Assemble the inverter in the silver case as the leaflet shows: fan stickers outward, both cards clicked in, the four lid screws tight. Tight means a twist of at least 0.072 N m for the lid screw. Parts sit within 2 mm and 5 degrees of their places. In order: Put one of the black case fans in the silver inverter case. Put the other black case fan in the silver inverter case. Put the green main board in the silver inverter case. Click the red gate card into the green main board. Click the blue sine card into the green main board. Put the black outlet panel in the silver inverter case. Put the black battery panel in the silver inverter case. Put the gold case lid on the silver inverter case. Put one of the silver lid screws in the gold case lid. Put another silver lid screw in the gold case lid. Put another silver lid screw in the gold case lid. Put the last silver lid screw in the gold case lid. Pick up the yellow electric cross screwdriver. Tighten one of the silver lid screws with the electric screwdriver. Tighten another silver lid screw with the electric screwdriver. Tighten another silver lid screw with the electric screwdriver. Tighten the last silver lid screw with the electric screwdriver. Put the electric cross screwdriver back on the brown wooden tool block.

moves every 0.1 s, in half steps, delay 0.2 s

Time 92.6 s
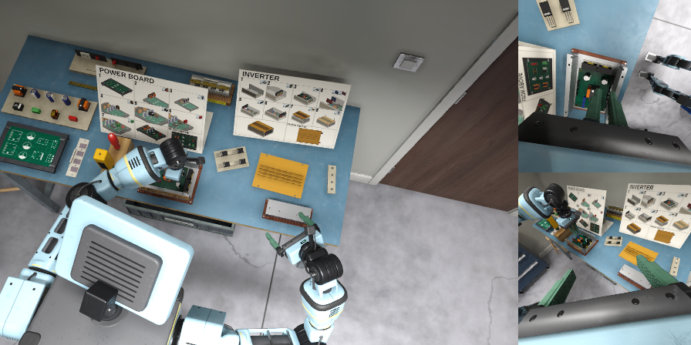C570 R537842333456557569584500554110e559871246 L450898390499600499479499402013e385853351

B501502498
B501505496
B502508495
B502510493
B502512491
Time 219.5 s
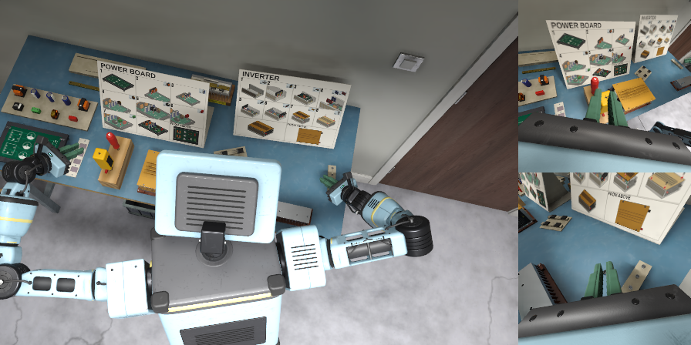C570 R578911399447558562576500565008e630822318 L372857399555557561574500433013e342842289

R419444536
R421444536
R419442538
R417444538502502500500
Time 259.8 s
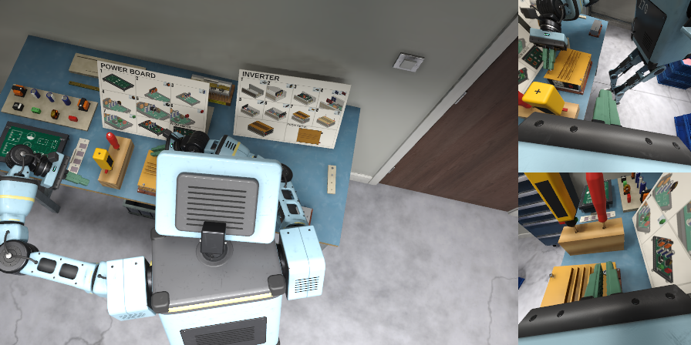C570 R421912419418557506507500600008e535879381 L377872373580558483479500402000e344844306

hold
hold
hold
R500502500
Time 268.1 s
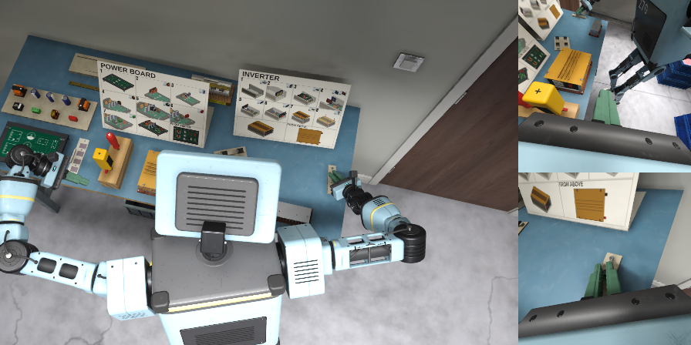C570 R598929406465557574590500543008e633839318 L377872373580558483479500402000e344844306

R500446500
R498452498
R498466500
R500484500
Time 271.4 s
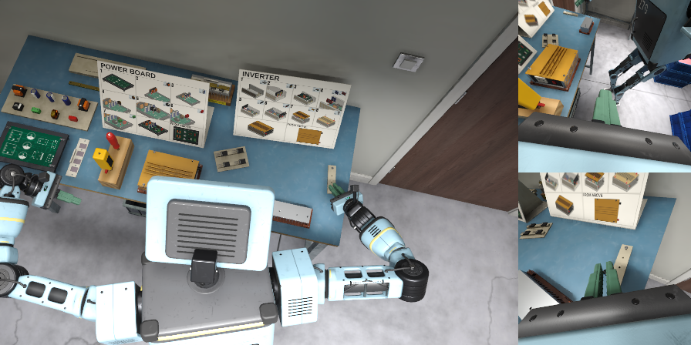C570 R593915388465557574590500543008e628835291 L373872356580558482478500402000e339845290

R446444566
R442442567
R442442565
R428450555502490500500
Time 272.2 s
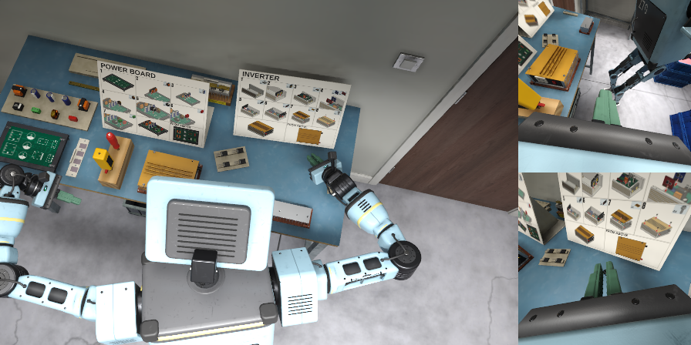C570 R565895412458557570586500552008e626847310 L373872356580558482478500402000e339845290

R402500494500462502500e480534550
R402502494500464500500
R402500494500464500500
R404500494500462500500
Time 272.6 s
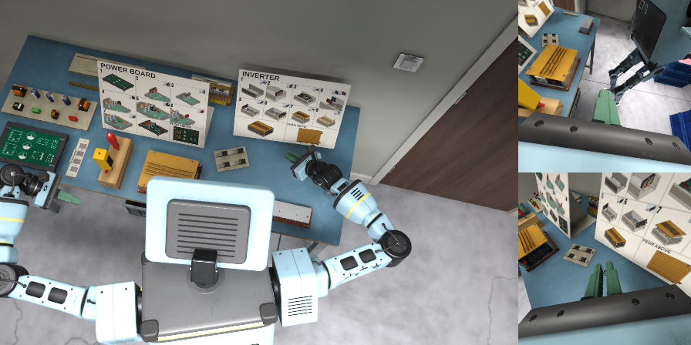C570 R543894411440557556568500573008e622855321 L373872356580558482478500402000e339845290

R406500494500462500500
R406500494500464500500
R406498494500464500500
R403500492500464500500
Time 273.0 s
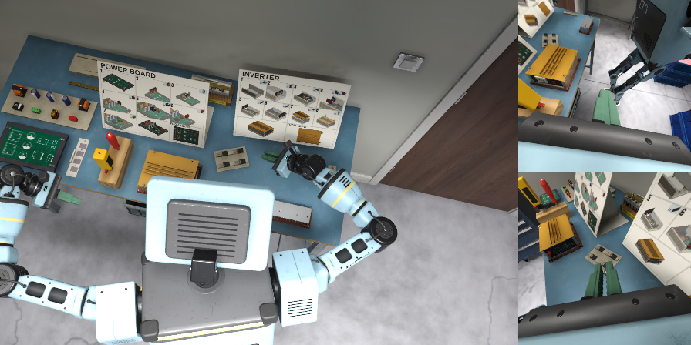C570 R522894409427557537545500589008e613864334 L373872356580558482478500402000e339845290

R405500492500464500500e436522564
R407500491500464500500
R408500493500464500500
R405502492500464500500
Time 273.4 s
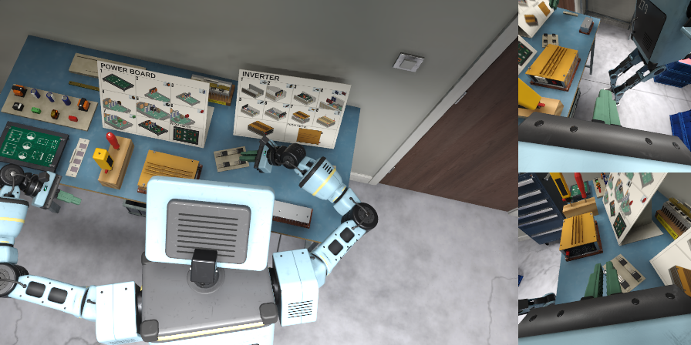C570 R501894408419557515519500598008e599869348 L373872356580558482478500402000e339844290

R407502489500466500500
R409510477500470500500
R410522460500474500500
R422534446500486500500
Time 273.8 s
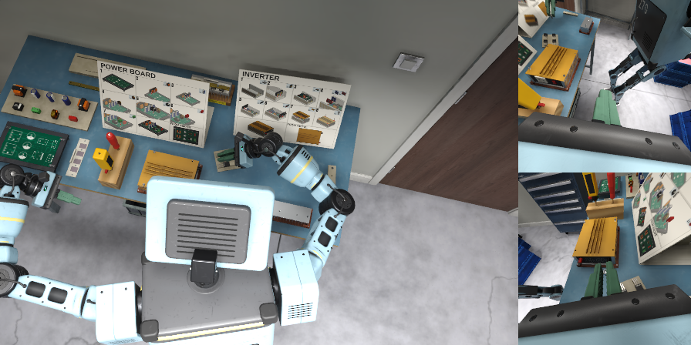C570 R480895405418557493491500600008e580873359 L373872357580558482478500402000e339844290

R432542434
R439546427500500500500
R441546429
R452538443
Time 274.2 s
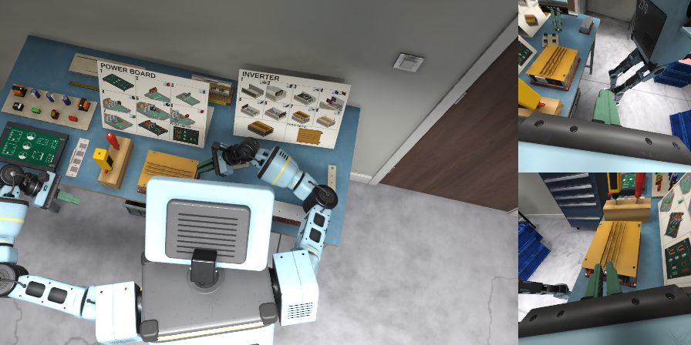C570 R463903392419557485482500598008e572879360 L373872356580558482478500402000e339844290

R464528455e486512500
R482516475
hold
R500500500
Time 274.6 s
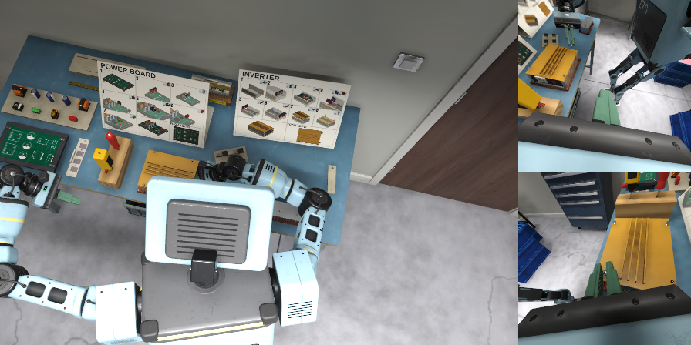C570 R454910380419557485482500598008e569882359 L373872356580558482478500402000e339845290

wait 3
R500500500
hold
hold
R487504492
R475508486
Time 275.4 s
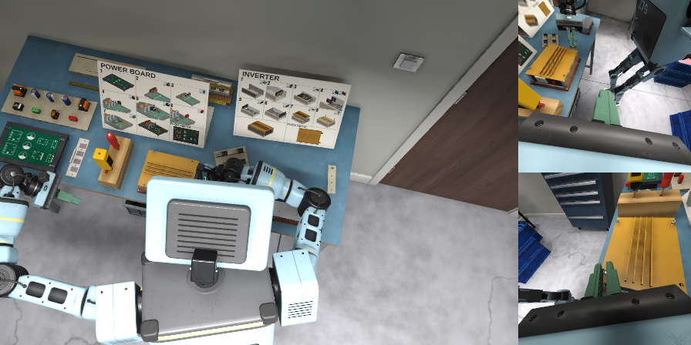C570 R454910380419557485482500598008e569882359 L373872356580558482478500402000e339845290

R480510487
R493510495
hold
R500502500
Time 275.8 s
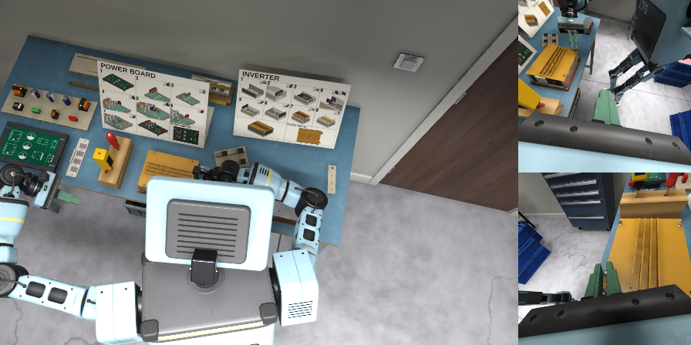C570 R450912378419557485482500598008e567883359 L373872356580558482478500402000e339845290

hold
hold
hold
R500502502
R500508502
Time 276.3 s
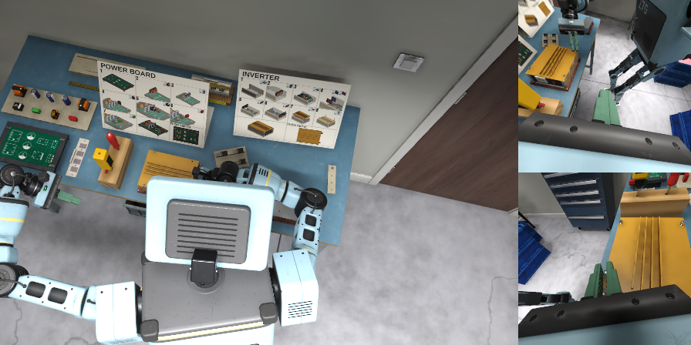C570 R450913378419557485482500598008e567883359 L373872356580558482478500402000e339845290

R500514500
hold
hold
hold
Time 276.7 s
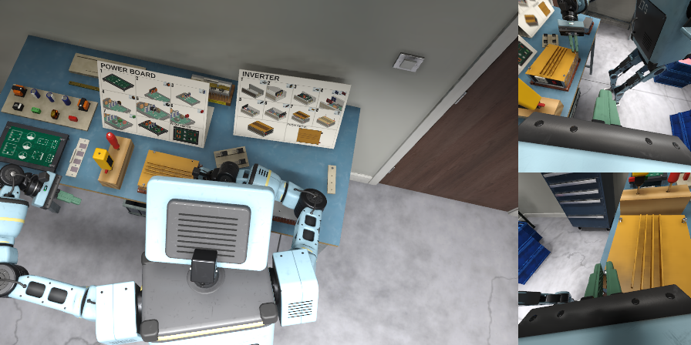C570 R450915378419557485482500598008e566884359 L373872356580558482478500402000e339845290

R500502500
R500504500500500500515
R500504500500500500513
hold
hold
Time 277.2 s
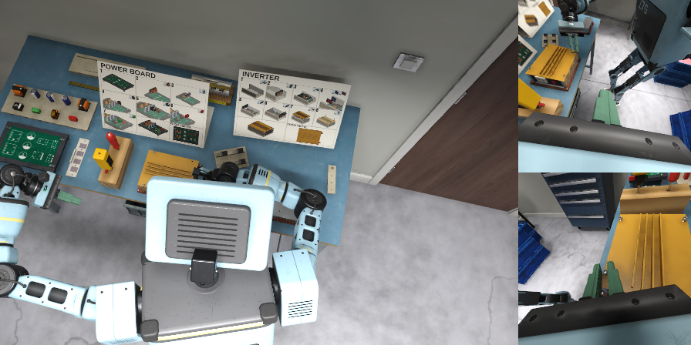C570 R450915378419557485482500598021e566885359 L373872356580558482478500402000e339845290

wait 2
R500486500 L500484500
R500472500 L500468500
R502456500 L500464500
R502446500 L500472500
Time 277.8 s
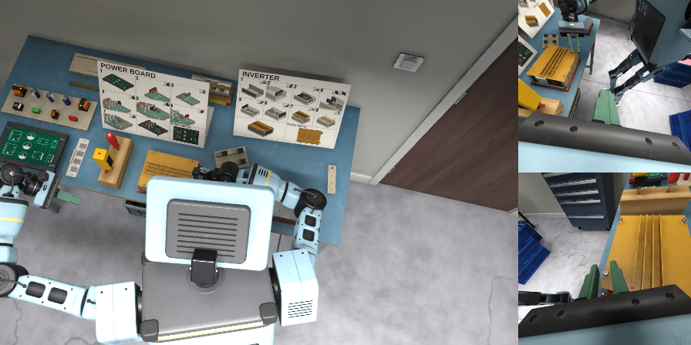C570 R450912378419557485482500598021e566883359 L373869357580558482478500402000e339844290

R500446500 L500484500
R498456500 L500494500
R498474498
hold
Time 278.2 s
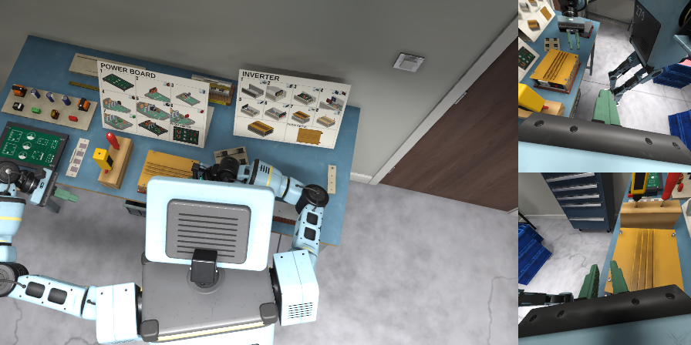C570 R450901378419557485482500598021e567878362 L373865356580558482478500402000e339843290

R500500500
hold
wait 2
B501502496
B501506484
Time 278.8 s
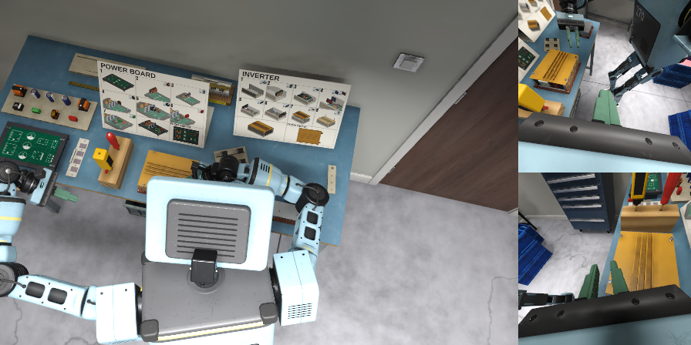C570 R450900378419557485482500598021e567878362 L373865356580558482478500402000e339843290

B502512467
B504519451
B505523440
B505525435
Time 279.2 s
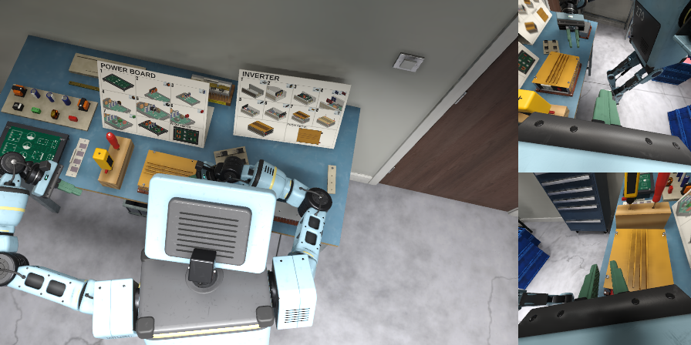C570 R455900381418557493491500600021e570878355 L377864366578558475469500405000e337843304

B506525435
B505522442
B504518452
B503512467
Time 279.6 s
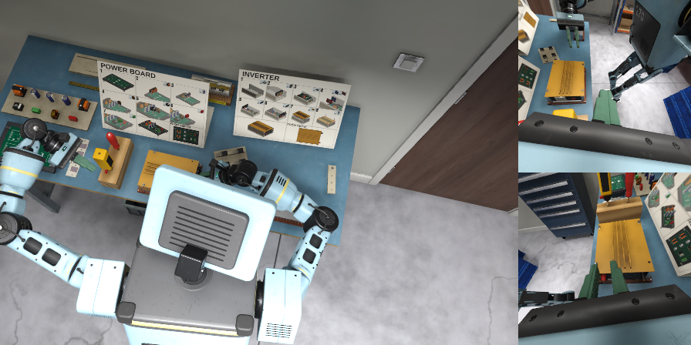C570 R466900386419557509510500599021e574878338 L386865387572558460451500413000e336843333

B501506483
hold
hold
hold
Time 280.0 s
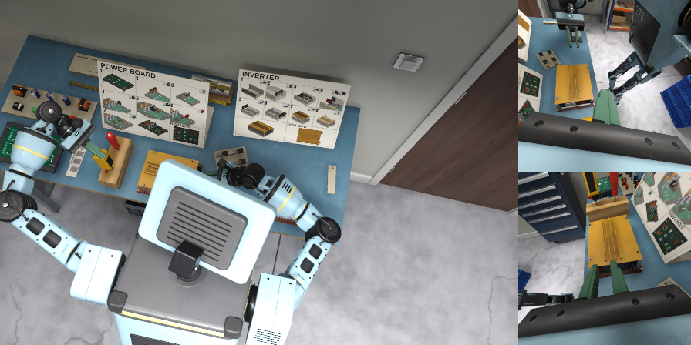C570 R471900387419557514517500599021e575878332 L391865393569558456446500416000e337843343

hold
R536500506500510500500
R573500512500518500500
R598500514500524500500
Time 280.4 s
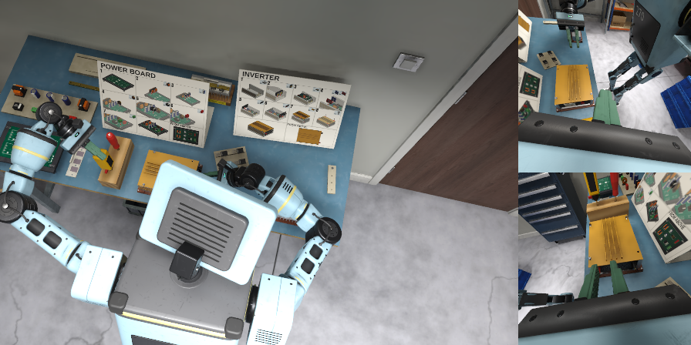C570 R473900387420557516519500598021e577878331 L391865393569558456446500416000e337843342

R606500515500528500500
R610500516500528500500
R608500516500526500500
R611500518500528500500
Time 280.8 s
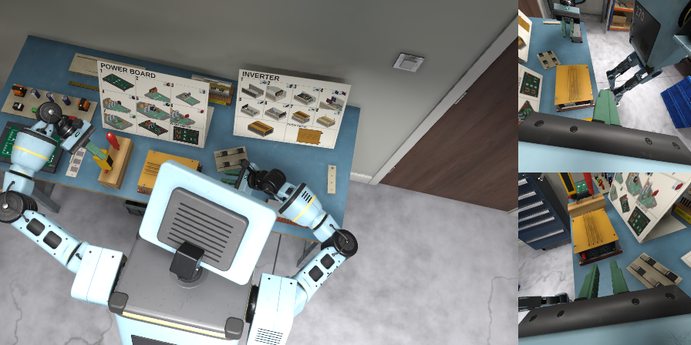C570 R499900391425557533541500591021e591876318 L391865393569558456446500416000e337843342

R608500516500528500500
R608502516500528500500e539476445
R608500516500528500500e536474447
R610500516500528500500e530478448
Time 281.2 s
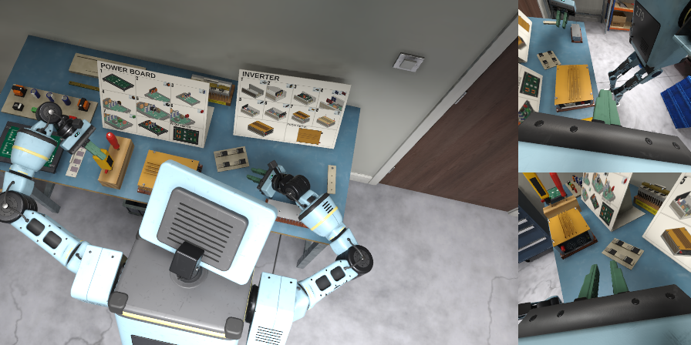C570 R523900395434557549559500581021e601872305 L391865393569558456446500416000e337843342

R610500514500528500500e526480451
R612500516500528500500
R612502516500528500500
R610498516500528500500
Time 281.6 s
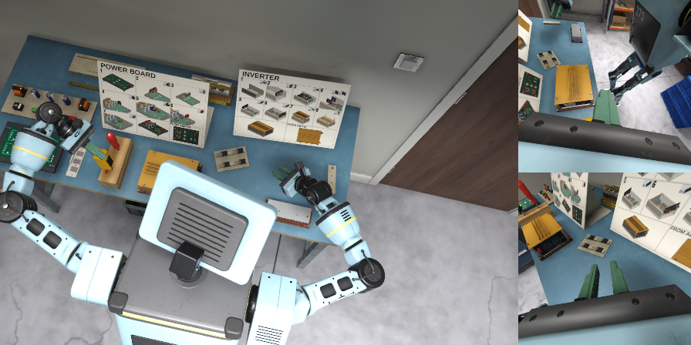C570 R544900398444557560573500568021e606867295 L391865393569558456446500416000e337843342

R610502514500528498500
R612504514500528500500
R610512514500528500500
R604532513500530500500
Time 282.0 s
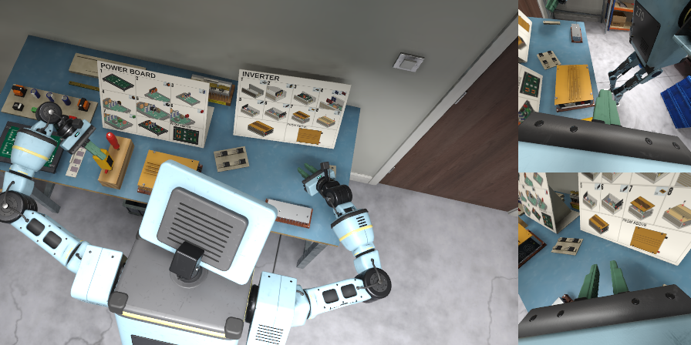C570 R569900401458557570586500551021e609864288 L391865393569558456446500416000e337843342

R597552512500532500500
R587568510500530500500
R575572510500528500500e495514505
R560564508500522498500
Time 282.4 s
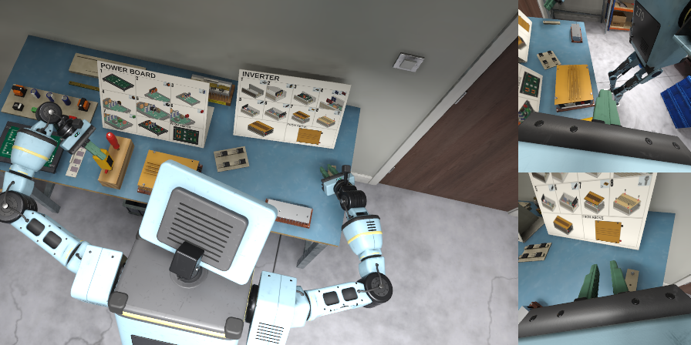C570 R590911404474557578595501531021e609866286 L391865393569558456446500416000e337843342

R546546506500516498500
R525528502500510500500
hold
hold
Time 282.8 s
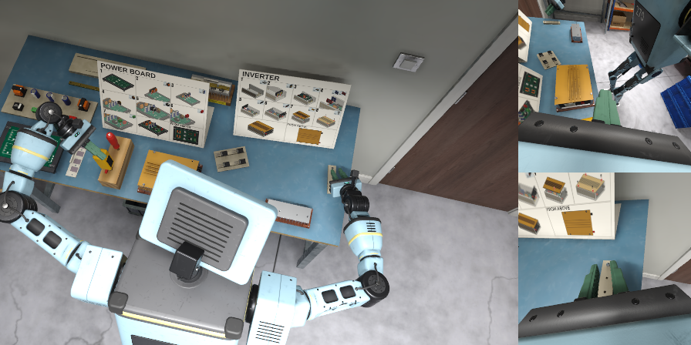C570 R600921405485558580598500519021e608869287 L391865393569558456446500416000e337843342

hold
hold
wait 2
R495512521
R491526542
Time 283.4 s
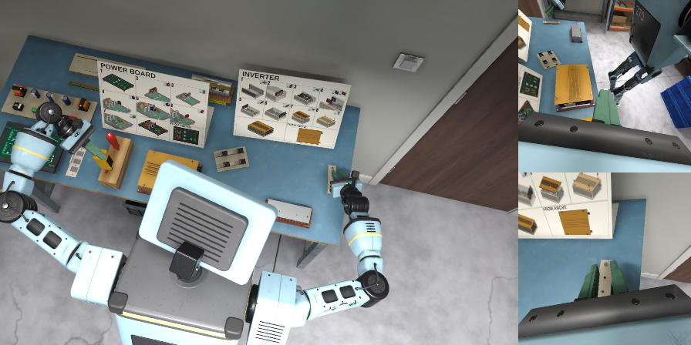C570 R600921406485557581598500518021e608869287 L391865393569558456446500416000e337843342

R489534542
R495530531
R498526514
R499520504
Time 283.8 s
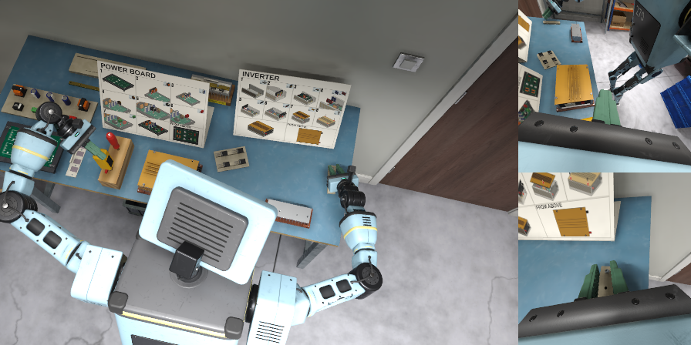C570 R598927414485558580598500518021e604874295 L391865393569558456446500416000e337843342

R500512500
hold
hold
hold
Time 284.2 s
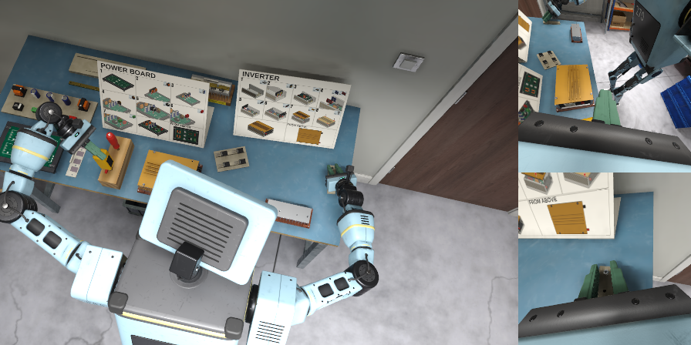C570 R598930414485557581598500518021e603876296 L391865393569558456446500416000e337843342

R500500500500500500479
hold
hold
hold
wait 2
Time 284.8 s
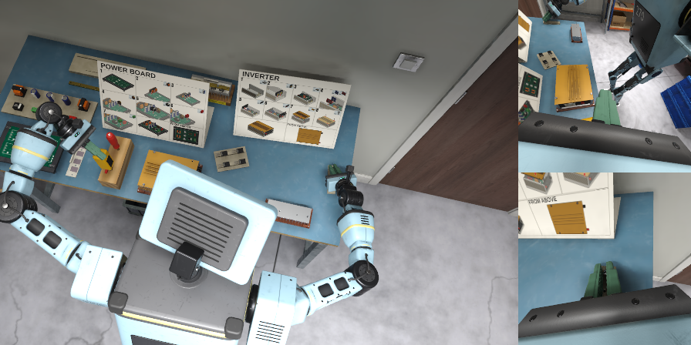C570 R598930414485557581598500518008e603876296 L391865393569558456446500416000e337843342

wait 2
R500492500
R500480500
R490464500500498500500
R467448499500496500500
R443440499500494500500
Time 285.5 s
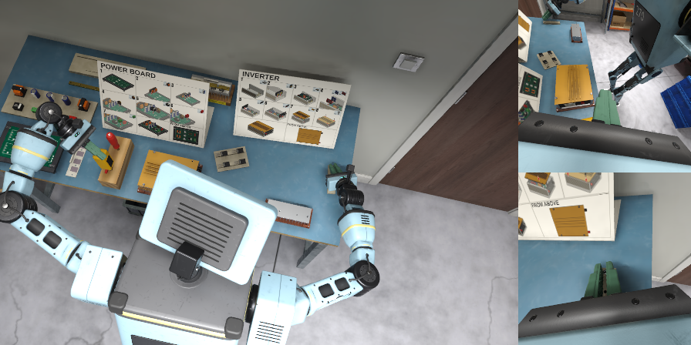C570 R597926414485557580598500519008e604874295 L391865393569558456446500416000e337843342

R423444499500490500500
R407454500500488500500
R400464499500488500500
R394474500500488500500
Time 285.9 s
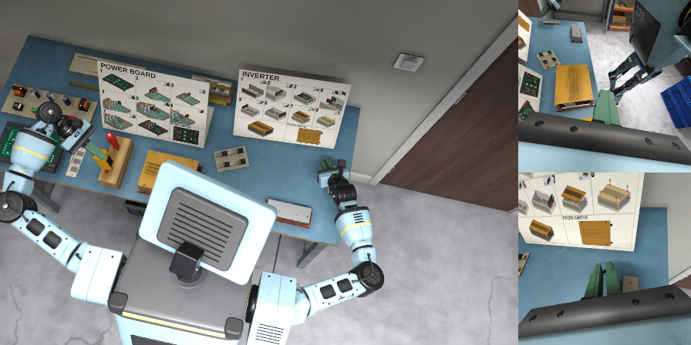C570 R581914414479557579597500525008e605870295 L391865393569558456446500416000e337843342

R390486498500488500500e488512524
R392498498500490500500e484516527
R392500500500490500500
R392500498500488500500
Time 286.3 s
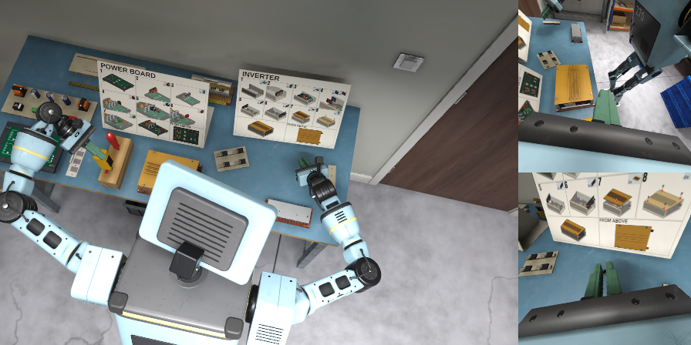C570 R558911413473557577594500533008e603873300 L391865393569558456446500416000e337843342

R392500498500488502500
R392500498500488502500
R392500498500488500500e463526543
R390500498500488500500e459522545
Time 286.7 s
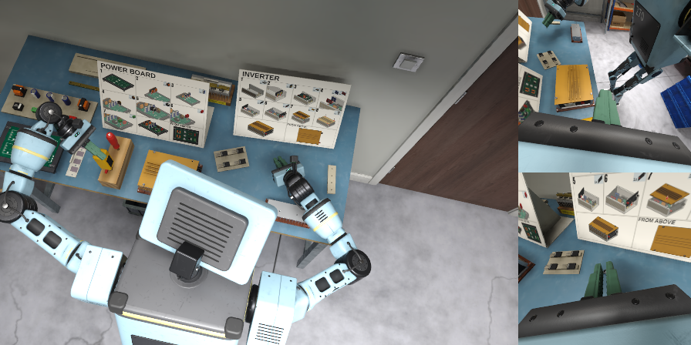C570 R531911412465557574590500543008e596880307 L391865393569558456446500416000e337843342

R392500500500490500500e453524546
R392500498500490500500e449524545
R392500498500488500500e445522544
R394500498500488500500e443520544
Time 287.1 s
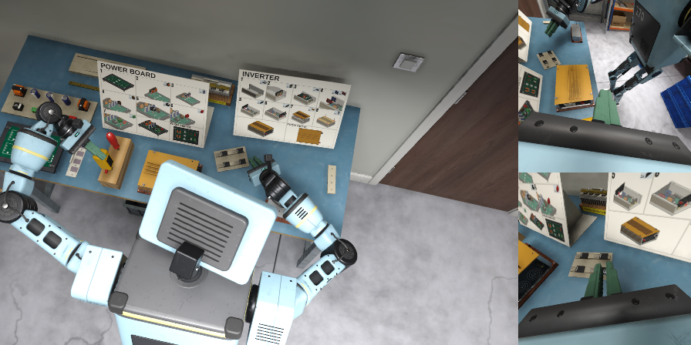C570 R510911412460557571587500549008e586885317 L391865393569558456446500416000e337843342

R392502498500488500500e439518545
R392500498500490500500e434516544
R392498498500490500500e430512540
R392502496500488500500e427510539
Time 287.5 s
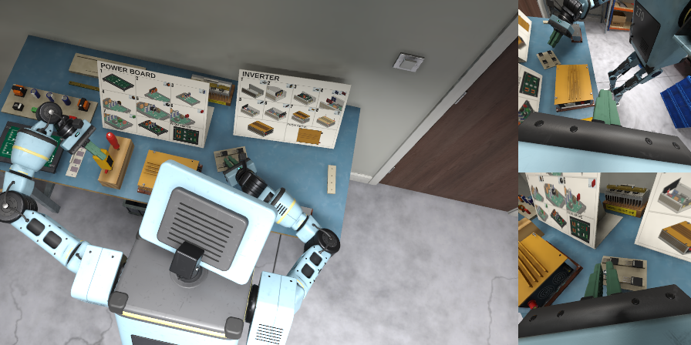C570 R486911411453557568582500557008e572889327 L391865393569558456446500416000e337843342

R394500498500488500500e429506536
R406500498500490500500e434502531
R427498498500492500500
R453500496
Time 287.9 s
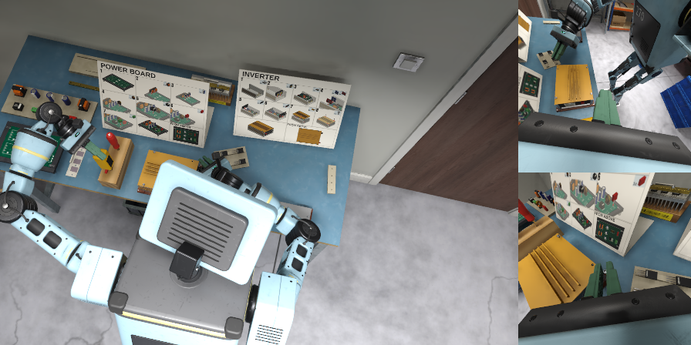C570 R462911411448557563577500564008e556890335 L391865393569558456446500416000e337843342

R481500497
hold
hold
hold
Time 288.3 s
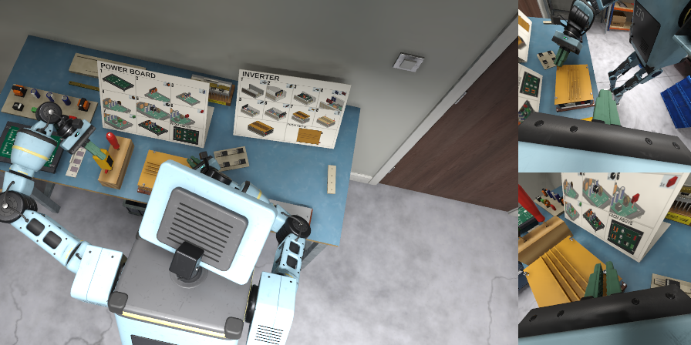C570 R457911410447557562576500565008e552890336 L391865393569558456446500416000e337843342

hold
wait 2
R500504510
R499508518
R500510512
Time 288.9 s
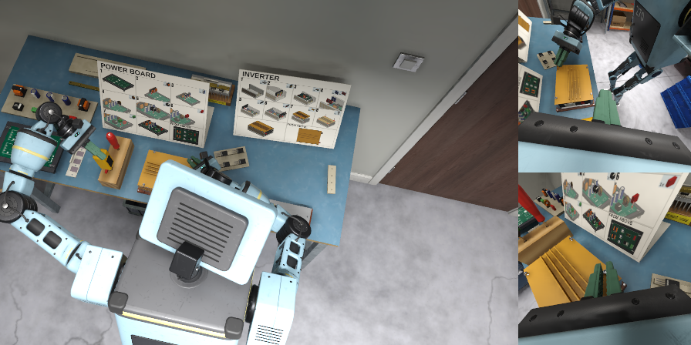C570 R457911412447558562576500565008e552890337 L391865393569558456446500416000e337843342

R501508504
hold
hold
hold
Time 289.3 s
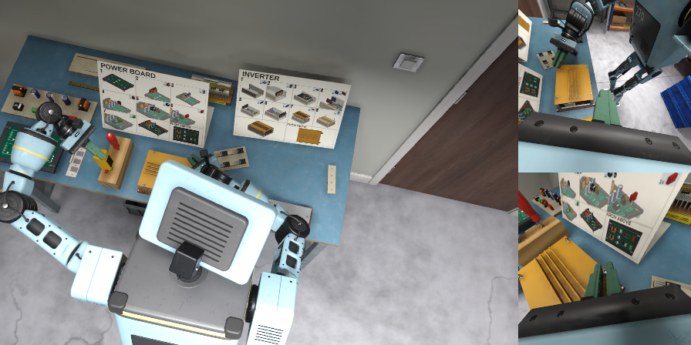C570 R458913413447557562576500565008e551890337 L391865393569558456446500416000e337843342

R500502498
R500504498
R500508500
R500512500
R500510500
hold
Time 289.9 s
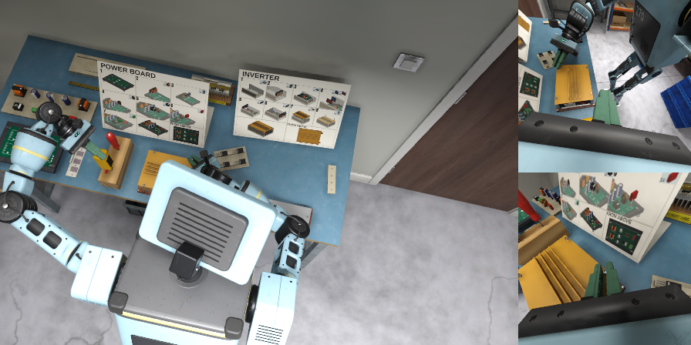C570 R457914413447557562576500565008e551891336 L391865393569558456446500416000e337843342

hold
hold
R500502500
R500502500500500500514
R500502500500500500513
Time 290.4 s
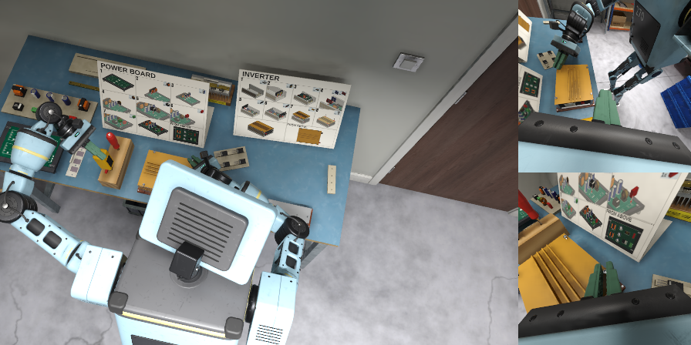C570 R457915413447557562576500565008e551891336 L391865393569558456446500416000e337843342

hold
hold
hold
hold
hold
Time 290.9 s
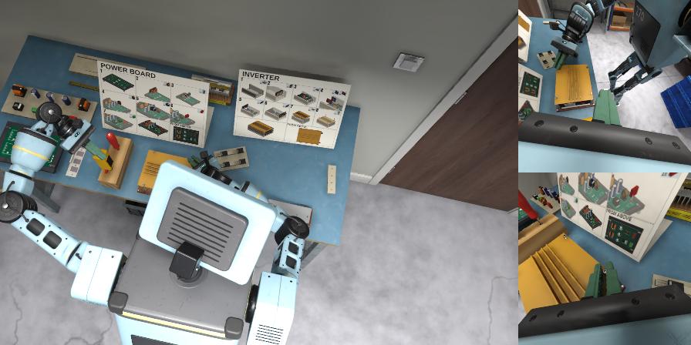C570 R457915413447557562576500565014e551892336 L391865393569558456446500416000e337843342

hold
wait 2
R500490500 L497506505506494511540
R502478500 L495514509514490522540
R517462495500498500500 L493514509517488528540
